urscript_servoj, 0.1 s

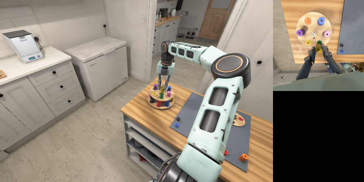R joints -125 -60 -112 74 -54 81 47, 582 -214 1061, -1 -1 -100, -61 -79 1, 25. Torso joints 436. Base. Camera 2 114 1581, 74 -18 -65, -24 -97 0
servoj([-2.1804, -1.0389, -1.9632, 1.2907, -0.9458, 1.4064, 0.8205])
rq_move(209)
set_torso([0.436])
set_base([0.000, 0.000, 0.0000])

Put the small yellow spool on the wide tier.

servoj([-2.3009, -1.0807, -1.9862, 1.1662, -0.9607, 1.4351, 0.8311])
rq_move(217)
set_base([0.000, 0.000, 0.0003])
